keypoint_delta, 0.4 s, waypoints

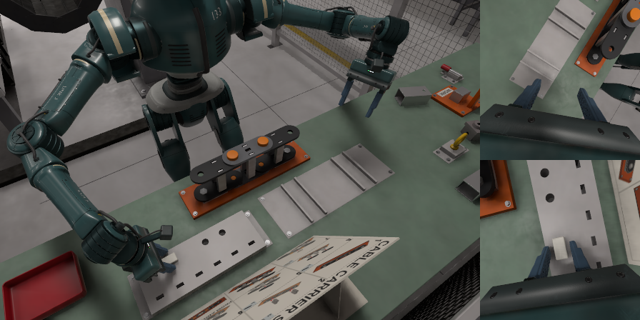R -183 707 275, 32 93 20, 52 0 -85, 38. L 328 559 663, -24 92 -30, -78 0 63, 72. Base. Camera 746, 0 77 64, 100 1 0

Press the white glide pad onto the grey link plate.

R500500499514500480486500524 L500500500 B499500500
